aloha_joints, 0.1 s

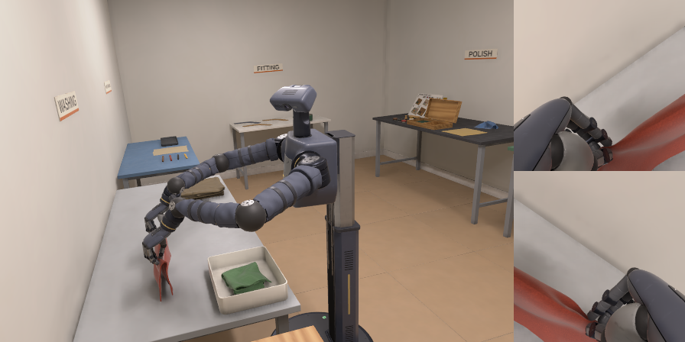R joints 79 13 -84 69 51 -62 57, 685 0 164, 0 7 -100, 99 11 0, 2, tips 15 33 125, 21 49 125, 3 51 125, -13 47 122, -27 49 109. L joints 80 41 -87 87 52 -62 63, 663 201 166, 1 -7 -100, -99 -11 0, 0, tips 17 -37 125, 23 -51 126, 4 -50 125, -12 -46 122, -28 -49 109. Torso joints 730. Base. Camera 421 1456 835, -11 -95 -29, -99 14 -8
[1.392, 0.718, -1.523, 1.525, 0.907, -1.081, 1.101, 0.00, 0.017, -0.037, 0.125, 0.023, -0.051, 0.126, 0.004, -0.050, 0.125, -0.012, -0.046, 0.122, -0.028, -0.049, 0.109, 1.373, 0.234, -1.474, 1.199, 0.887, -1.089, 0.994, 0.02, 0.015, 0.033, 0.125, 0.021, 0.049, 0.125, 0.003, 0.051, 0.125, -0.013, 0.047, 0.122, -0.027, 0.049, 0.109, 0.730, 0.000, 0.000, 0.000]

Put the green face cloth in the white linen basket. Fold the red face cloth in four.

[1.414, 0.710, -1.509, 1.538, 0.924, -1.119, 1.099, 0.00, 0.019, -0.070, 0.109, 0.019, -0.033, 0.117, 0.005, -0.044, 0.121, -0.012, -0.047, 0.122, -0.028, -0.049, 0.109, 1.393, 0.257, -1.457, 1.228, 0.907, -1.117, 0.981, 0.00, 0.019, 0.068, 0.109, 0.019, 0.030, 0.116, 0.004, 0.044, 0.121, -0.013, 0.047, 0.122, -0.028, 0.049, 0.109, 0.730, 0.000, 0.000, 0.000]
